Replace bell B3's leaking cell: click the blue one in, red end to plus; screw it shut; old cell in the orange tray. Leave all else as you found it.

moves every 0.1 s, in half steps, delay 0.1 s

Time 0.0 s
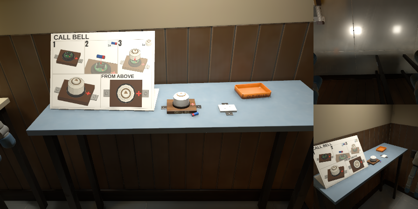C530 R421554316500600500400500504126t518426647i518574647m482574647r482426647e509463296

hold
R500508520500514503500t500504500i500496500m500496500r500504500
R498520552501534508500t500507500i500493500m500493500r500507500
R501532587502556517500t500510500i500491500m500491500r500509500
R505540608503570525500t500510500i500490500m500490500r500510500
R513542619503578532500t500508500i500490500m500490500r500510500
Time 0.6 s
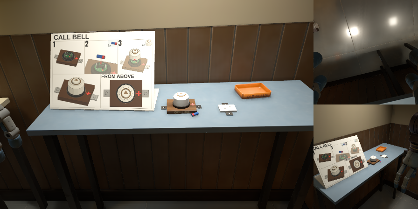C530 R421558328493600502405492532113t518435647i518565647m482565647r482435647e509463300

R518540623503580535500t500506500i500489500m500489500r500511500
R528536623500580538500t500505500i500489500m500489500r500511500
R538536621498580539500t500506500i500489500m500489500r500511500
R549532619495580539500t500507500i500489500m500489500r500511500
R553530617493580538500t500508500i500496500m500496500r500504500
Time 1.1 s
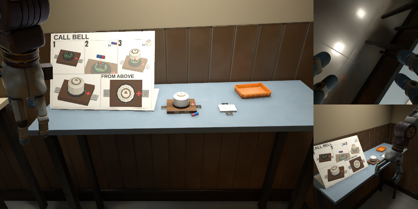C530 R427568359468593515454470584086t518446647i518548647m482548647r482452647e517460311

R562528615492580537500t500508500i500496500m500496500r500504500
R571526611489580534500t500508500i500496500m500496500r500504500
R577520606484578530500t500500499i500493499m500493499r500507499
R584518601481576528500t500511499i500476496m500476496r500524496
R592516597477576526500t500500499i500500499m500500499r500500499
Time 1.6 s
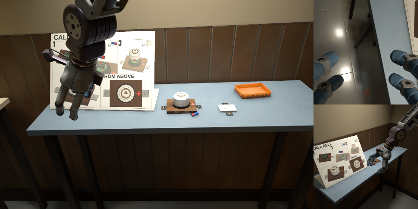C530 R443574388458585532527478594068t518456647i518539646m482539646r482461646e525459322

R597516594473578522500t500501500i500504500m500504500r500496500
R601514589469578517500t500498501i500511502m500511502r500489502
R604512584467578513500
R605510580467580510500t500501500
R606510575464580507500i500501500m500501500r500499500
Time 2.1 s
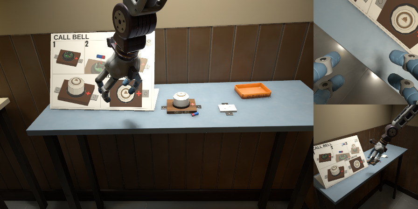C530 R472578413470589536586509550065t518459647i518540647m482540647r482460647e535461335

R606510573462580503500
R606512573462580500500
R603514570462580496500
R603514570464580494500
R601516572465580493500
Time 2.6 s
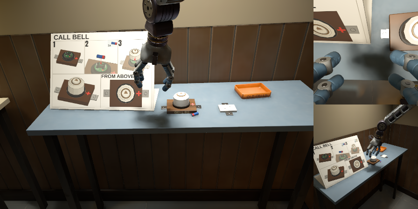C530 R499581430490598518596514478066t518459647i518541647m482541647r482459647e543469349

R600518573468582493500
R591518566475574493500
R578516556482560494500
R552510538490540497500
R524506518
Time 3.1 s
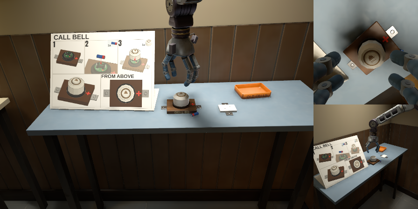C530 R519585444499600501570501429066t518459647i518541647m482541647r482459647e549481363

R503500502
R498500499501500498500
hold
hold
R495524486498498499500
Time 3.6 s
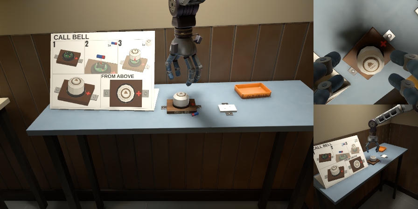C530 R520585445500600500567500426066t518459647i518541647m482541647r482459647e550484364

R490546474
R485564470500498500500
R488562476500498500500t500502500i500498500m500498500r500502500
R494562485t500505500i500495500m500495500r500505500
R499552494t500505500
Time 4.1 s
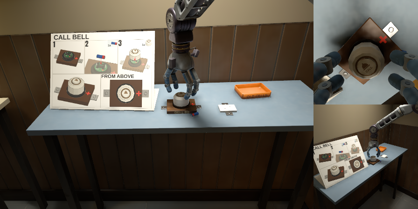C530 R518599439501600499568499427062t518461647i518539647m482539647r482461647e547487365

R500532500t500505500i500495500m500495500r500505500
Rt500505500i500495500m500495500r500505500
Rt500505500i500495500m500495500r500505500
Rt500505500i500495500m500495500r500505500
Rt500505500i500495500m500495500r500506500
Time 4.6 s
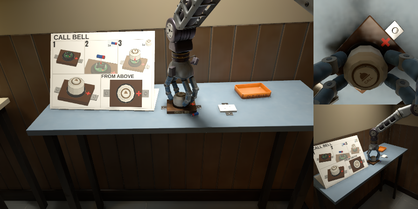C530 R518603439500600499568499427047t518469647i518532647m482532647r482468647e547489366

Rt500499500i500494500m500494500r500506500
Rt500499500i500499500m500494500r500506500
Rt500508498i500490497m500491497r500509497
R500500500500476500500t500521494i500473490m500474490r500527490
R500500500500434500500t500531488i500458481m500459480r500542480
R500498500500402500500t500532487i500455478m500457478r500545477
R500498500500388500500m500457478
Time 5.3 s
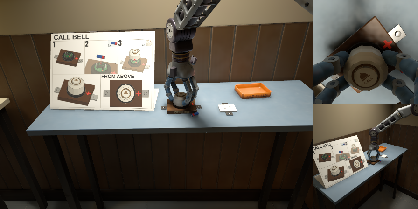C530 R518603439500600500581499441041t519472646i518529646m482527646r482473646e547489366

R500498500500386500500r500543478
R500498500499386502500
R500498500497388500500t499530487
R499498502500388500500
R499498502500386500500
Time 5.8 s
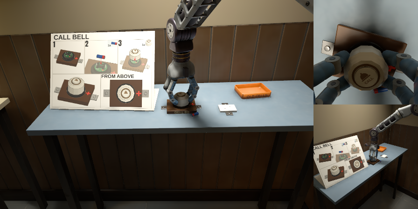C530 R518603439501600499590500543040t519473646i518529646m482527646r482473646e547489366

R499498502500386500500
R499498502497388500500
R497498500499388502500
R497498500499388502500
R497498500500388500500
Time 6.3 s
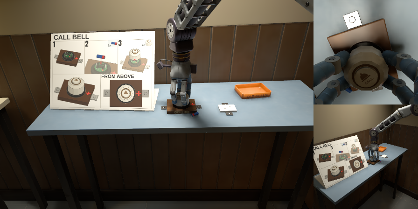C530 R518603439500600500514500599040t519473646i518529646m482527646r482473646e547489366

R497498500498388499500
R496498499498386499500
R497498498498386499500
R497498498499388502500
R497498498497388500500
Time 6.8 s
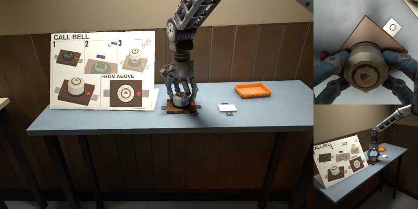C530 R518603440500600500432500573040t519473646i518529646m482527646r482473646e547489366

R497498498498388499500
R498498496498386499500
R498498496498386499500
R498498496498388499500
R498498496500388500500
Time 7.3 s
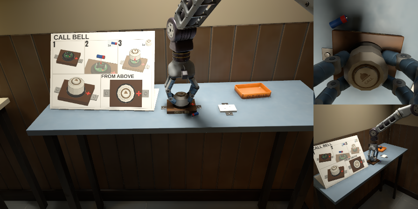C530 R518603440500600500401500483040t519473646i518529646m482527646r482473646e547489367

R498498496500388500500
R501498496498388499500
R501498496498388499500
R501498496500386500500
R500498497500410500500t499516495i501476492m501476492r501524492
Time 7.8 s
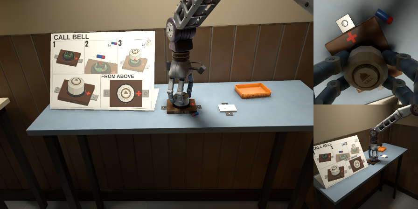C530 R518603440500600499468499405040t519472646i518528646m482527646r482473646e547489367

R501498498500454500500t500501500i500499500m500499500r500501500
R501498498500486500500t500499500i500501500m500501500r500499500
hold
Rr500501500
Rt500500499i500501500m500501500r500501500
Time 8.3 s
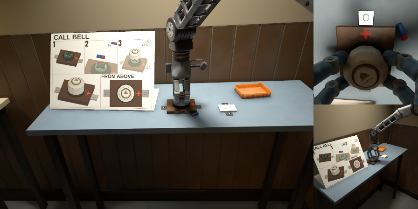C530 R518603439500600500499500400045t520470646i518531646m482529646r482470647e547489366

R501500498501526498500t500496500i500504500m500505500r500496500
R501500498501568498500t499493500i500506500m500508500r500493499
R500500500500602500500r500492499
R500500500500614500500t499498500i500502500m500503500r500496499
R500500500500616500500r500499500
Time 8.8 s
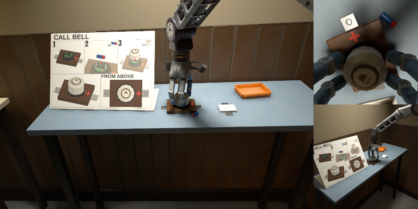C530 R518603439500600500442500418057t519463646i518536646m482536646r482463646e547489366

R500500500500616500500
R500500500500616500500
R500500500500616500500r500501500
R500500500500616500500
R500500500500618500500
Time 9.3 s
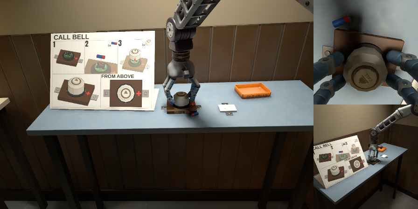C530 R518603439500600499400500506056t518464646i518536646m482536646r482464646e547489366

R500500500501616498500
R500500500501616498500
R500500500502616501500
R500500500502616501500
R500500500500616500500
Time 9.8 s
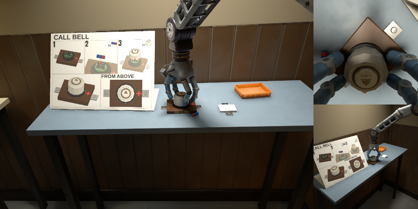C530 R518603439500600500444500583056t518464646i518536646m482536646r482464646e547489366

R500500500500616500500
R500500500500616500500
R500500500501616498500
R500502500500592500500t500503500i500497500m500497500r500503500
R500500500500550500500t500504500i500495500m500495500r500505500
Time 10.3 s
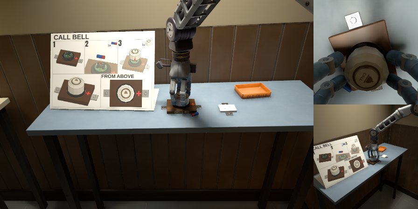C530 R518603439500600499545500589055t518464646i518535646m482536646r482464646e547489366

Rt500504500i500495500
Rt500504500i500495500m500495500r500505500
Rt500504500i500495500m500495500r500504500
Rt500504500i500501500m500495500r500504500
Rt500504500i500501500m500501500r500504500
R500500500500492500500t500510498i500483496m500484496r500516497
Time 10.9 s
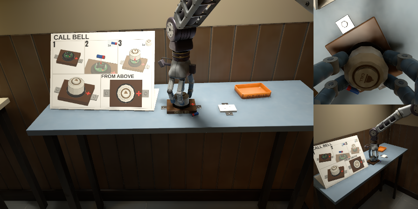C530 R518603439500600499551500586045t518470646i518531647m482530647r482470646e547489366

R500500500500454500500t500521493i500464487m500466487r500532488
R500500500500414500500t500530487i500453477m500454477r500543479
R500500500500390500500i500456478m500456478
R498498499500384500500m500457479r500542479
R498498499500382500500
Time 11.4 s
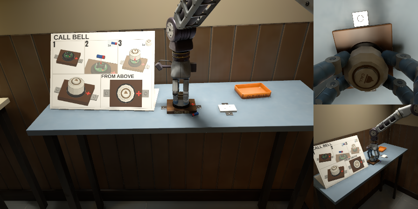C530 R518603439500600500504500600039t519473646i518528646m482528646r482473646e547489366

R498498499499384502500
R498498499497384500500
R498498499498384499500
R498498499500384500500
R498498499499384502500
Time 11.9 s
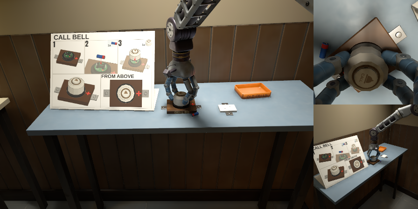C530 R518603440501600500417501556039t519473646i518528646m482528646r482473646e547489366

R498498499497382500500
R498498499498382499500
R498498499500384500500
R498498499500384500500
R500498497498384499500
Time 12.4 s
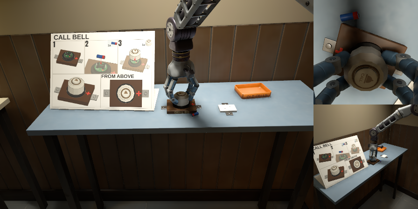C530 R518603440500600500409500459039t519473646i518528646m482527646r482473646e547489366

R500498497498384499500
R500498497498384499500
R500498497500390500500t499522492i500466486m500467487r500533486
R500498497500428500500t500508498i500488497m500488497r500512497
Rt500499500i500500501m500500501r500500501
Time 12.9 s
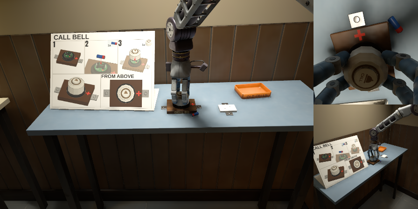C530 R518603440500600500493500400040t519473646i518528646m482528646r482472646e547488366

R498500499498496499500i500501500m500501500r500500501
R500500500r500501500
Rt500501499i500501499m500501499r500501499
R500500500500508500500t500498500i500502500m500503500r500499499
R500500500500544500500t500494500i500506500m500507500r500494499
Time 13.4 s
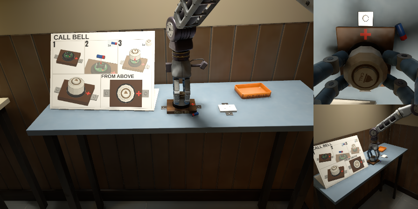C530 R518603439500600500498500400045t519470646i518531646m482530646r482469647e547489366

R500500500500586500500t499493500i500506500r500493499
R500500500500610500500t499496500i500504500m500504500r500495500
R500500500500616500500r500499500
R500500500501616498500t500501501r500500501
R500500500501618498500
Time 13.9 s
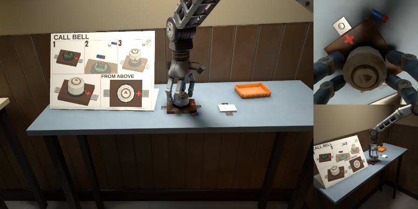C530 R518603439500600499435500424057t518463646i518536646m482536646r482463646e547489366

R500500500500616500500
R500500500502616501500
R500500500500616500500
R500500500500616500500
R500500500500616500500
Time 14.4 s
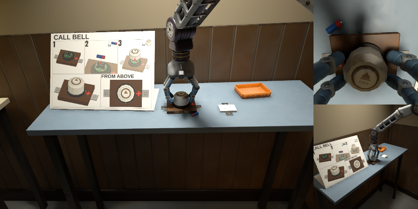C530 R518602439500600500401500516056t519464647i518536646m482536646r482463647e547489366

R500500500501616498500
R500500500501616498500
R500500500500616500500
R500500500502618501500
R500500500502618501500
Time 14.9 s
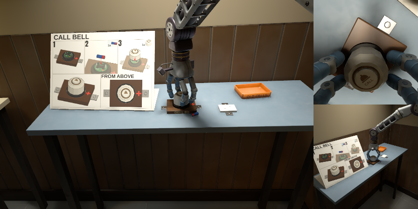C530 R518603439501600499462501592056t519464647i518536646m482536646r482463647e547489366

R500500500500616500500
R500500500500608500500t500502500i500498500m500499500r500502500
R500500500501572498500t500505500i500495500m500495500r500505500
Rt500505500r500505500
R500500500500504500500t500505500i500495500m500495500r500505500
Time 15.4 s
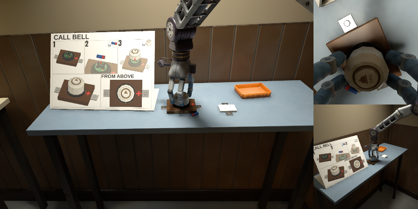C530 R518603439500600500550500587052t519466647i518534646m482535646r482465647e547489366

Rt500506500i500495500m500495500r500505500
Rt500506500i500495500m500500501r500505500
R500500500500492500500t500501500i500501500m500501500r500505500
R500500500500456500500t500512496i500483495m500483495r500517495
R500500500500414500500t500524491i500466487m500465487r500532487
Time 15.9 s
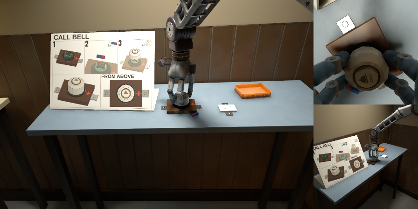C530 R518602439500600500550500587044t519472647i518531647m482532647r482471647e547489366

R500500500500388500500t500533485i500454477m500454478r500544477
R500498500500384500500i500456478m500456479r500543478
R500498500500384500500t499531486i500456479
R500498500498384499500
R500498500498382499500
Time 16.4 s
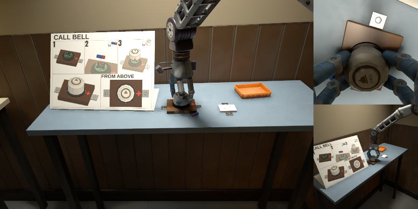C530 R518603439500600500455500589038t519474646i518529646m482528646r482473646e547488366

R498498499497382500500
R498498499499384502500
R498498499500384500500
R498498499500384500500
R498498499498384499500
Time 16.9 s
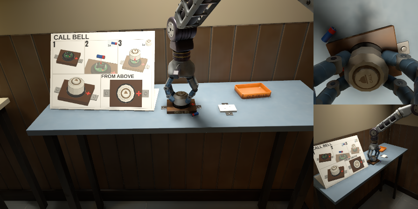C530 R518603439500600500402500519038t519474646i518528646m482528646r482473646e547488366

R498498499498384499500
R498498499498384499500
R498498499498384499500
R498498499500382500500
R497498498500382500500
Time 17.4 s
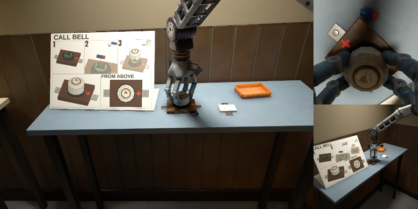C530 R518603440500600500432500426038t519474646i518528646m482528646r482473646e547489366

R497498498500390500500
R498494499498430499500
R500492497498472499500
R500494497
R500498500500500500500t499525490i501464485m501465485r501535485
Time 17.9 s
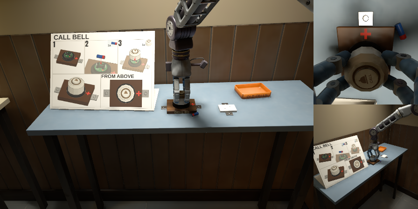C530 R518601439500600499499499400038t519474646i518528646m482528646r482473646e547488366

R500500500t499522492i501468488m501469488r501531488
Rt499523491i501466487m501467487r501533486
Rt499526489i501462484m501463484r501537483
R503482502500506500500t499531486i501457478m501457479r501543478
R509452505500514500500i501457479r501543479
R538442517500530500500i501457479r501542479
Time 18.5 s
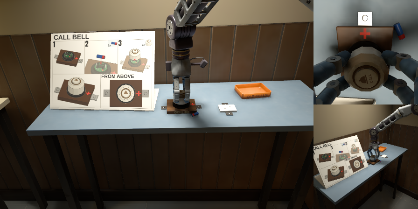C530 R518599440500600499496499400038t519474646i518528646m482528646r482473646e548486365

R581464533500546500500i501457479r501542479
R617494546500554500500
R627502551500556500500
R625508552500558500500
R623514550501560498500
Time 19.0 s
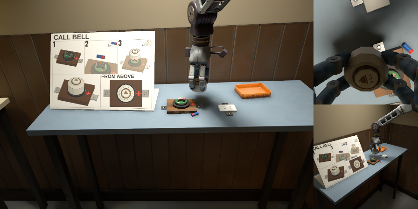C530 R542593449500600499456499410038t519474646i518528646m482528646r482473646e562486370

R599536539501556498500
R560564524501548498500
R524578508500534500500
R507562501500518500500
R501536498501508498500t499516495i501476493m501476493r501523493
